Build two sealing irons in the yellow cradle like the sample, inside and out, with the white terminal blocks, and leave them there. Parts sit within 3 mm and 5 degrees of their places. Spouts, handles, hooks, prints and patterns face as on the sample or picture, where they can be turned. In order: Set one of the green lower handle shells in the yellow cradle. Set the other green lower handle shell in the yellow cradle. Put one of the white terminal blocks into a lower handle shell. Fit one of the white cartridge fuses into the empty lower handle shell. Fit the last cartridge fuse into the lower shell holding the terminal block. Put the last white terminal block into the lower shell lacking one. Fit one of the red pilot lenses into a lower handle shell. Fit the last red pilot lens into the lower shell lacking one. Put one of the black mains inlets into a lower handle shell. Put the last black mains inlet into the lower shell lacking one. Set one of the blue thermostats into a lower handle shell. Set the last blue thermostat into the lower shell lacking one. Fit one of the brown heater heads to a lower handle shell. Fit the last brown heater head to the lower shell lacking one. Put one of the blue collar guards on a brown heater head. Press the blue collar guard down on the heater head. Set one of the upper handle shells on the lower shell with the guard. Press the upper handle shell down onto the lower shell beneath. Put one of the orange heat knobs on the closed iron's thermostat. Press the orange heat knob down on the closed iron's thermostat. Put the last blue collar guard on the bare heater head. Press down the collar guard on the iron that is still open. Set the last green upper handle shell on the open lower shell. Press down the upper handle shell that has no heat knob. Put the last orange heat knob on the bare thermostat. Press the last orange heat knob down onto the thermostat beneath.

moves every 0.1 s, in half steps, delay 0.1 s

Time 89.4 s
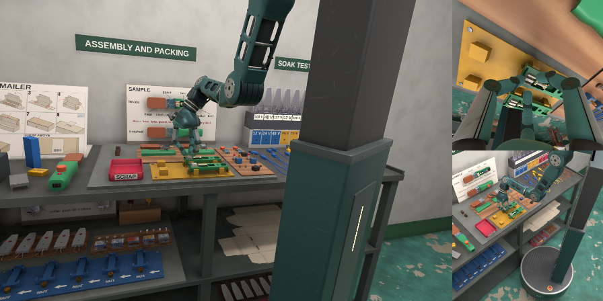C516 R469569496508600500595492531028t500486653i522513652m478513652e511507443

R548486530504526502500i496498500m504497500
R568488544503538503500i496498500m505497500
R579490553503546503500i496498500
R584492558503548503500t500504498i496498498m504498498
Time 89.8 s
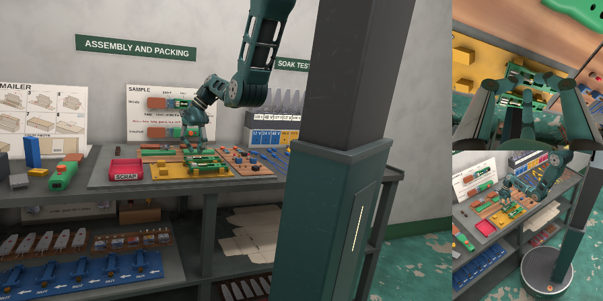C516 R478567502506600500599494514023t500483653i518510652m483510653e515507443

R586494558503548503500t500500499i498499500m501499500
R586498558502548505500t500499500
R586502558502548505500t500498501
R585508556501546503500
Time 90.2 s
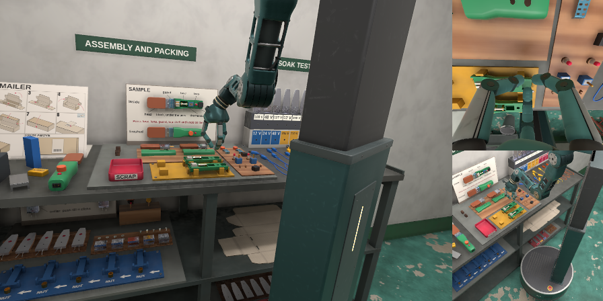C516 R495566515503600500598497479018t500484652i515509652m485509652e520507445

R575516552501540503500
R561522541502532501500
R537524525502520501500
R516524509
